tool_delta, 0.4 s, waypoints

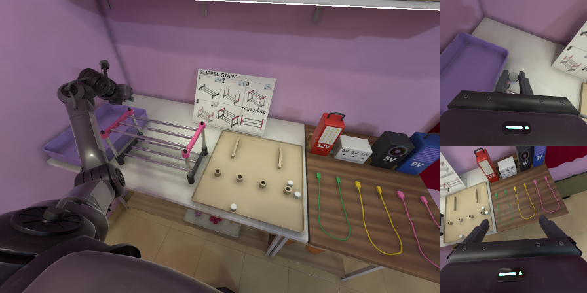R 469 319 86, 20 73 65, 89 15 -44, 110. L -402 408 691, -1 71 71, 100 -1 2, 22. Base. Head 26 45. Camera 663, 0 71 70, 100 0 0

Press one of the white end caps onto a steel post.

R500500500 L490479526501500500478 B500500500
